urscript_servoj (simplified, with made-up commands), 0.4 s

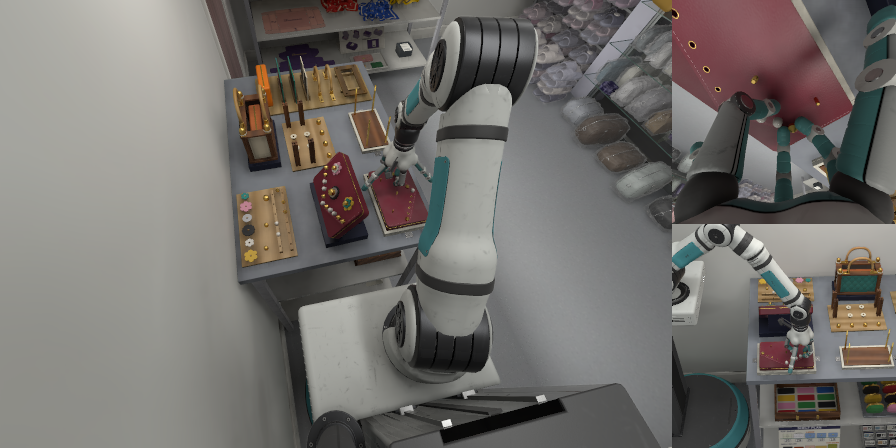R joints 16 40 103 0 37 -12, 574 -144 55, 0 0 -100, 100 -6 0, 27, tips 0 -21 146, 109 -35 133, 14 18 146, -13 17 146, -111 -36 131. Torso joints 755. Base. Head -12 60. Camera 8 172 825, 49 -10 -87, -21 -98 0
servoj([0.2738, 0.7005, 1.7966, -0.0019, 0.6379, -0.2169])
rq_move(211)
set_thumb([0.000, -0.021, 0.146])
set_index([0.109, -0.035, 0.133])
set_middle([0.014, 0.018, 0.146])
set_ring([-0.013, 0.017, 0.146])
set_little([-0.111, -0.036, 0.131])
set_torso([0.755])
set_base([0.000, 0.000, 0.0000])
set_head([-0.2066, 1.0477])

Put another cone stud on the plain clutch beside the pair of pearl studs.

servoj([0.2737, 0.6997, 1.8000, -0.0010, 0.6379, -0.2172])
rq_move(192)
set_thumb([0.000, -0.029, 0.146])
set_index([0.113, -0.037, 0.129])
set_middle([0.017, 0.023, 0.146])
set_ring([-0.016, 0.023, 0.147])
set_little([-0.114, -0.037, 0.128])
set_base([0.000, 0.000, -0.0002])
